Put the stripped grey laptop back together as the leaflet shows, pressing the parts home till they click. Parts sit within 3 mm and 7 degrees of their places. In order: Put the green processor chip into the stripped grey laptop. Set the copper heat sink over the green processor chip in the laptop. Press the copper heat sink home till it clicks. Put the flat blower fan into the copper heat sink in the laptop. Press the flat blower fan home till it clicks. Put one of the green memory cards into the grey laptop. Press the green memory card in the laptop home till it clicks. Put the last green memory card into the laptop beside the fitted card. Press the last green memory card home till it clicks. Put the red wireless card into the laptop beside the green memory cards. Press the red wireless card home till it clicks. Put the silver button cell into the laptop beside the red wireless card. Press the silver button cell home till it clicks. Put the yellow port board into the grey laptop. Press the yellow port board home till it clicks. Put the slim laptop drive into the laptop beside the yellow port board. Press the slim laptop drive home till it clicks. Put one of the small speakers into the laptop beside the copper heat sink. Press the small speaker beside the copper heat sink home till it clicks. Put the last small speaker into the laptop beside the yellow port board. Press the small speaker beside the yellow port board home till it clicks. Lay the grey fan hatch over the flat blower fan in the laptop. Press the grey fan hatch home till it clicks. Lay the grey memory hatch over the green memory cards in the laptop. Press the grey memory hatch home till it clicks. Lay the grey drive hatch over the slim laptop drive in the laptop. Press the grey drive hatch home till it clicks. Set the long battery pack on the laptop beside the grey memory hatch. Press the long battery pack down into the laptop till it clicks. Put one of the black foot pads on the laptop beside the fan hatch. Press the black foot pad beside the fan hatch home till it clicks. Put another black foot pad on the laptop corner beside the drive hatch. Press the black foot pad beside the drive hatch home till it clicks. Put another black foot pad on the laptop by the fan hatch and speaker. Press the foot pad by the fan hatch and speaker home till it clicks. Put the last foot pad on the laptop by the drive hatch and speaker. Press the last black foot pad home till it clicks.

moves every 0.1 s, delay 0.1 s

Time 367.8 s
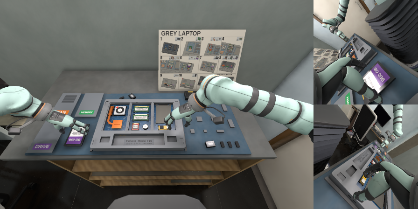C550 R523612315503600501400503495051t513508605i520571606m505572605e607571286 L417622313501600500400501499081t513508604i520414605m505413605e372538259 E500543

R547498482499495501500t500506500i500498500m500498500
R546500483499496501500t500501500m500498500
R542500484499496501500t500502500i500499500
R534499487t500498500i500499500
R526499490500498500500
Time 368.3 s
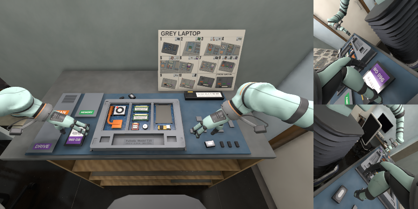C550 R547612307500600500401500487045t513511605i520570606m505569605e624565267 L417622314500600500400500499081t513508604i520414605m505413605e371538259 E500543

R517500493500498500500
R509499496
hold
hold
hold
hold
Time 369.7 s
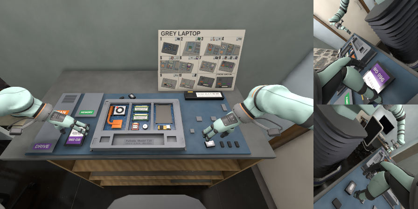C550 R553612304500600500401500486046t513510605i520569606m505569605e628561260 L417622314500600500400500499081t513508604i520414605m505413605e372538259 E500543

L500506499
L500505500
L501504499
L501502499
hold
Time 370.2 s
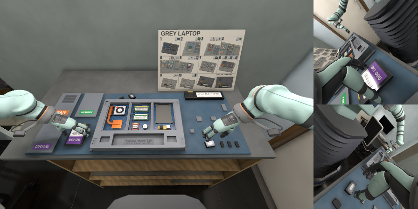C550 R553612304500600500401500486046t513510605i520569606m505569605e628561260 L417625314500600500400500499081t513508604i520414605m505413605e372540261 E500543

hold
Lt500496500i500503500m500502500
Lt500494500i500505500m500505500
Li500505500
Lt500495500i500504500m500505500
Lt500495500i500505500m500505500
Lt500494500i500505500m500505500
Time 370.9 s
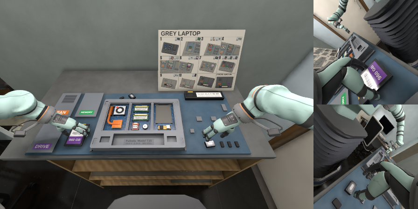C550 R553612304500600500401500486046t513510605i520569606m505569605e628561260 L417626314500600500400500499070t513501604i520420605m505418605e372540261 E500543

Lt500499500i500499500m500505500
Lt500495501i500501500m500501500
Lt500489501i499504501m500503500
Lt500483501i499508501m500506500
Lt500484500
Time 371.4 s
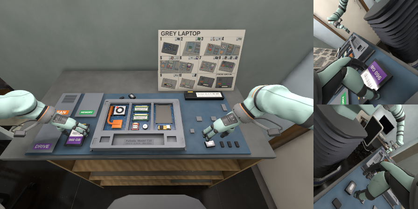C550 R553612304500600500401500486046t513510605i520569606m505569605e628561260 L417626314500600500400500499067t513500604i520421605m505421605e372540261 E500543

L500496499m500507500
L501492499
L504485499
L509478501
L521474505
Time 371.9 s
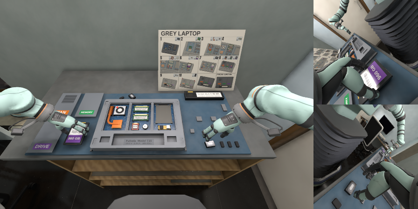C550 R553612304500600500401500486046t513510605i520569606m505569605e628561260 L418621314500600500400500499065t513498605i520421605m505420605e372538260 E500543

L533475508e508491514
L541479510499500500500
L545483511
L547488511
L547490511
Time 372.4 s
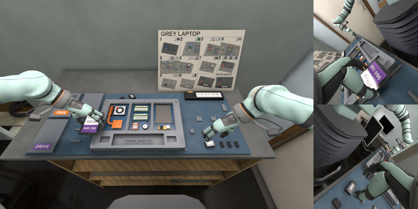C550 R553613304500600500401500486046t513510605i520569606m505569605e628561261 L438611319500600500400500499065t513498605i520421605m505420605e376535268 E500543

L547492511e524498533
L548493512e527497533
L548495512e530497532
L547496512
L547497511
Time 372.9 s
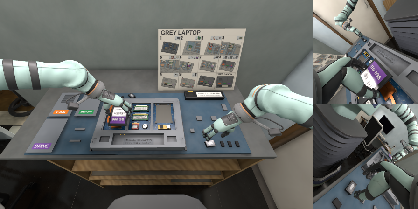C550 R553612304500600500401500486046t513510605i520569606m505569605e628561260 L465607326500600499400500499065t513498605i520421605m505420605e389533285 E500543

L547500511
L547501512
L547502512e541505523
L547505512e543505520
L545507511
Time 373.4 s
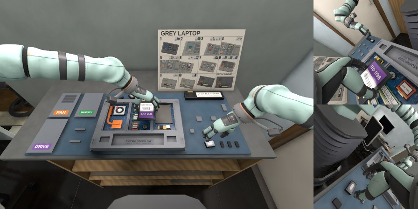C550 R553612304500600500401500486046t513510605i520569606m505569605e628561260 L492609334500600499400500499065t513498605i520421605m505420605e410534299 E500543

L537510509
L527511507
L515510504
L505508501
L501505500
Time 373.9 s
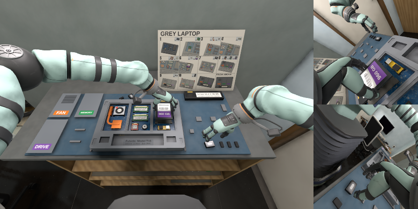C550 R553613304500600500401500486046t513510605i520569606m505569605e627561260 L507615338500600499400500499065t513498605i520421605m505420605e427541305 E500543

L499503499
hold
hold
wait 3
L498498499
hold
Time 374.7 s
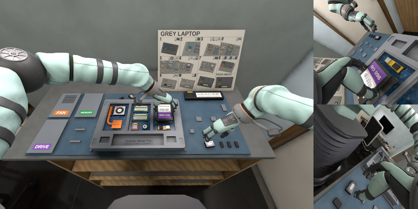C550 R553613304500600500401500486046t513510605i520569606m505569605e628561260 L508617338500600500400500499065t513498605i520421605m505420605e428542306 E500543

L498498499
hold
hold
L498501499
L497504499
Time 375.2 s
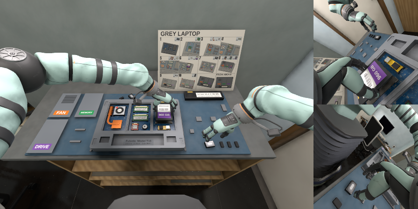C550 R553613304500600500401500486046t513510605i520569606m505569605e628561260 L507617338500600500400500499065t513498605i520421605m505420605e427542306 E500543

L498505499
L499506499500500499500
L499504499
L499502499
hold
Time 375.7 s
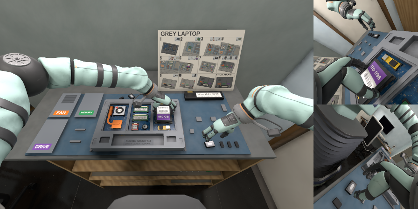C550 R553613304500600500401500486046t513510605i520569606m505569605e628561260 L507620338501600500400501499065t513498605i520421605m505420605e427545306 E500543

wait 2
L499499499t500493500i500504500m500504500
Lt499500500i500501500m500501500
Lt500501500i500499500m500499500
Lt500501500i500498500m500498500
L499496499t500502500m500498500
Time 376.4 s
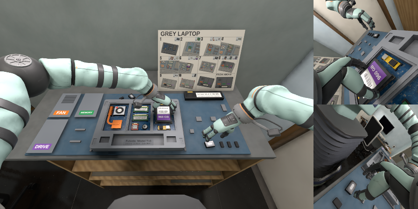C550 R553613304500600500401500486046t513510605i520569606m505569605e628561260 L507620338501600500400501499068t513500604i520420605m505420605e427546306 E500543

L499493498i500499500
L499491498500500501500e503491500
L499490499
Lt500502500i500501500m500501500
hold
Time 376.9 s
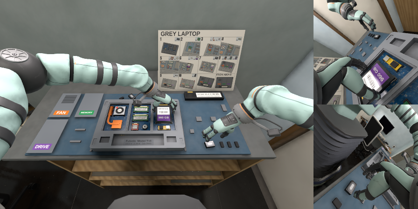C550 R553613304500600500401500486046t513510605i520569606m505569605e628561260 L507618338500600500400500499071t513501604i520418605m505418605e427542306 E500543

L499498499t500501500
hold
L501498498501500499500
L509498499501500495500
L518498500500500491500
L521498500500500489500
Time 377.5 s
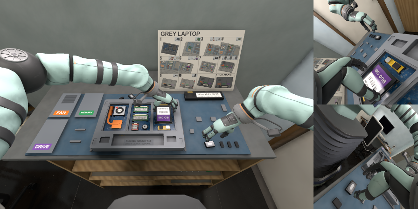C550 R553613304500600500401500486046t513510605i520569606m505569605e628561260 L509617338503600500400503499072t512503604i520419605m505419605e427543306 E500543

L520498500501500489500
L512499500
L503501499500500498500
L500507498
L499511499
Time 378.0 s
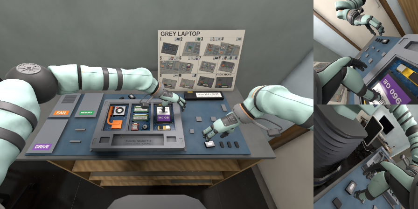C550 R553613304500600500401500486046t513510605i520569606m505569605e628561260 L518617339517599500401517499072t512503604i520419605m505419605e429552306 E500543

L498512499
L498516499
L498516500500500498500
L497514500t502498501
L497506500t502497501
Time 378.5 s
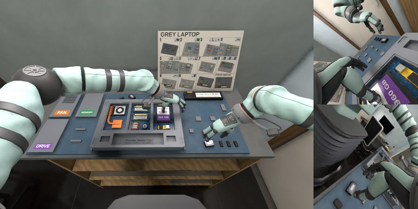C550 R553613305500600500401500486046t513510605i520569606m505569605e627562262 L518619340515599501401515499073t511505604i520419605m505419605e430553308 E500543

L497498499e494501500
L498489499e494496500
L499483498t501499500
L499485496t500501500
hold
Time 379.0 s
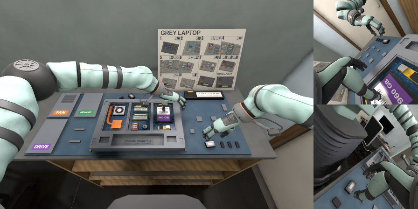C550 R553612304500600500401500486046t513510605i520569606m505569605e628561259 L518615338516599500401516499071t513502605i520419605m505419605e429549305 E500543

hold
hold
hold
hold
L499495499
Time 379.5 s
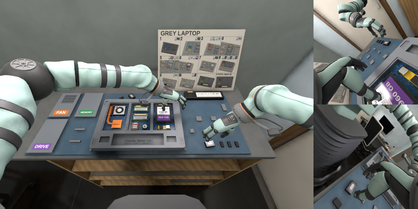C550 R553612304500600500401500486046t513510605i520569606m505569605e628561260 L518614339517598501402517499072t513503605i520419605m505419605e428549306 E500543

L499492498
L499492498
L499493499
hold
hold
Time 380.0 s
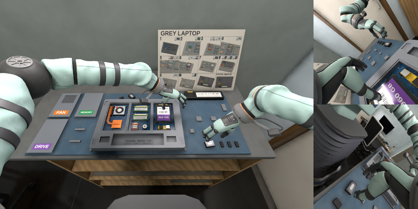C550 R553612304500600500401500486046t513510605i520569606m505569605e628561260 L518611339517598501402517499072t513503605i520419605m505419605e428547306 E500543

hold
B500503500
B500513500
B500527500
L494498499 B499540500
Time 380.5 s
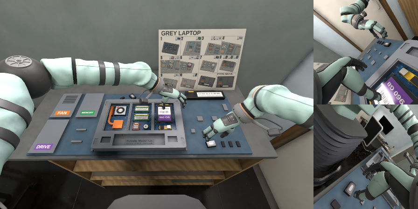C550 R552613304499600500401499486046t513510605i520569606m505569605e626561260 L516611339517599501401517499072t513503605i520419605m505419605e426547306 E500543

B499550501
B499556501
B499559500
B499557500
B499552500
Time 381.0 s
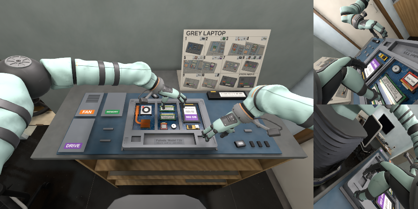C550 R553612304500600500401500485046t513510605i520569606m505569605e632561260 L518611339518598501402518499072t513503605i520419605m505419605e431547306 E500543

B500544501
B500534501
B500520500
hold
hold
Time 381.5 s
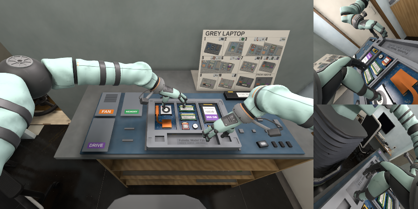C550 R554612304501600500401501486046t513510605i520569606m505569605e631561260 L519611339518598501402518499072t513503605i520419605m505419605e431547306 E500543

hold
hold
hold
hold
hold
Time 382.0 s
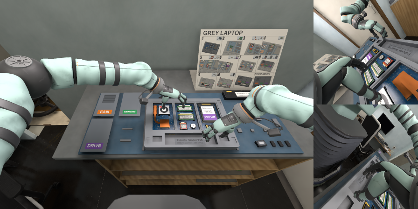C550 R553612304500600500401500486046t513510605i520569606m505569605e628561260 L518611339517598501402517499072t513503605i520419605m505419605e428547306 E500543

hold
hold
hold
hold
hold
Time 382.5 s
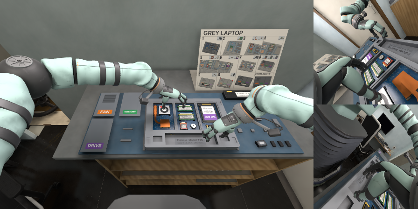C550 R553612304500600500401500486046t513510605i520569606m505569605e627561260 L518611339517598501402517499072t513503605i520419605m505419605e428547306 E500543

hold
R499498499 L498498499t500501500i500499500m500499500
R502496499 L496495499t500506499i500493500m500493500
R507493499 L493492498500499501500t500507499i500492499m500492500
R517493499 L483489498500497502500
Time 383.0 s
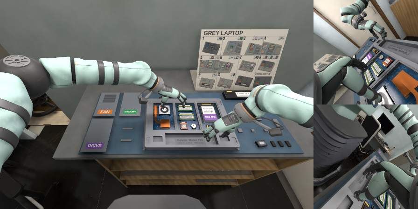C550 R554611304500600500401500486046t513510605i520569606m505569605e628561260 L517610339517599501401517499079t513507604i520415605m505415606e427546306 E500543

R529496499 L472488499500496502500
R540499499 L461489499500494503500
R547502499 L453490498499493505500e470479488
R551505499 L449492498499493506500e471479486
R552507499 L449494499499493505500e471483484
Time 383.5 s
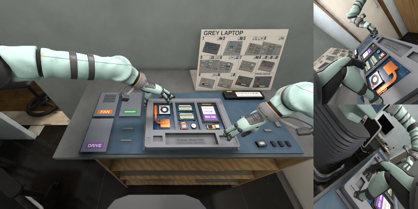C550 R575611304499600500401499486046t513510605i520569606m505569605e632553250 L497605338511599502401511488081t513510603i520411604m505411605e414537302 E500543

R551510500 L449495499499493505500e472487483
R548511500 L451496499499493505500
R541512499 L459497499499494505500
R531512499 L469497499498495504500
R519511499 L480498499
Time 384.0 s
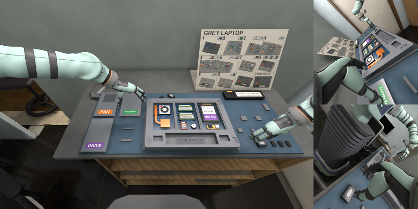C550 R601618305499600500401499486046t513510605i520569606m505569605e634549243 L472603338502600501403502476081t513510603i520411604m505411605e399529292 E500543

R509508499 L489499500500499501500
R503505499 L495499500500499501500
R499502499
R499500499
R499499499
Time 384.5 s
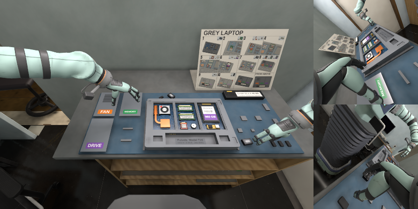C550 R604622305500600500401500486046t513510605i520569606m505569605e634552243 L468603338500600500404500473081t513510603i520411604m505411605e396529289 E500543

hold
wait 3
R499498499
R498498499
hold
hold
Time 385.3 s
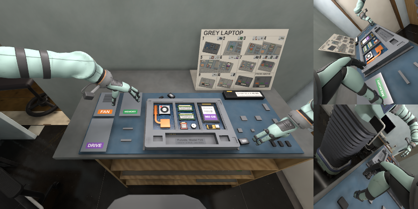C550 R604622305500600500401500486046t513510605i520569606m505569605e634552243 L468603338500600500404500474081t513510603i520411604m505411605e396529289 E500543

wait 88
R497494500
R494489503500501500500
R487487508500504500500
R479486514500507500500
R469485522500510500500
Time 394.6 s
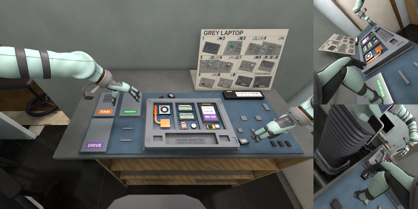C550 R601619307500600500401500488046t513510605i520569606m505569605e633551244 L468603338500600500404500474081t513510603i520411604m505411605e396529290 E500543

R461485528500513500500
R458487530501514500500
R458490530501514500500
R457492530500514500500
R457493530500514501500
